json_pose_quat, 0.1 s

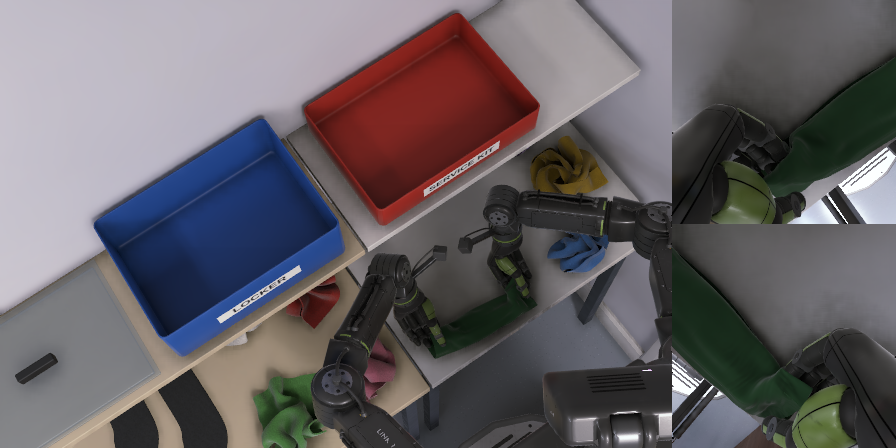R 376 -172 31, -87 0 -49, 49 14 -86, 15, tips 15 31 125, 21 65 126, 4 57 124, -12 60 121, -28 64 110. L 390 21 34, -88 0 -48, -48 14 87, 17, tips 15 -31 124, 21 -64 125, 4 -62 124, -12 -61 122, -28 -64 109. Base. Camera -11 321 1932, 36 -13 -92, -55 -83 -10
{"right": {"position": [0.376, -0.172, 0.031], "rotation": [0.383, -0.567, -0.651, 0.330], "gripper": 0.015, "thumb": [0.015, 0.031, 0.125], "index": [0.021, 0.065, 0.126], "middle": [0.004, 0.057, 0.124], "ring": [-0.012, 0.060, 0.121], "little": [-0.028, 0.064, 0.110]}, "left": {"position": [0.390, 0.021, 0.034], "rotation": [0.383, 0.564, -0.650, -0.335], "gripper": 0.017, "thumb": [0.015, -0.031, 0.124], "index": [0.021, -0.064, 0.125], "middle": [0.004, -0.062, 0.124], "ring": [-0.012, -0.061, 0.122], "little": [-0.028, -0.064, 0.109]}, "base": [0.000, 0.000, 0.000]}

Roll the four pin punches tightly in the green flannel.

{"right": {"position": [0.377, -0.172, 0.029], "rotation": [0.382, -0.567, -0.649, 0.333], "gripper": 0.022, "thumb": [0.015, 0.030, 0.124], "index": [0.021, 0.064, 0.125], "middle": [0.005, 0.069, 0.125], "ring": [-0.013, 0.064, 0.121], "little": [-0.027, 0.066, 0.110]}, "left": {"rotation": [0.384, 0.564, -0.650, -0.335], "gripper": 0.020, "thumb": [0.015, -0.030, 0.124], "index": [0.021, -0.063, 0.125], "middle": [0.004, -0.065, 0.125], "ring": [-0.013, -0.064, 0.122], "little": [-0.027, -0.066, 0.110]}}
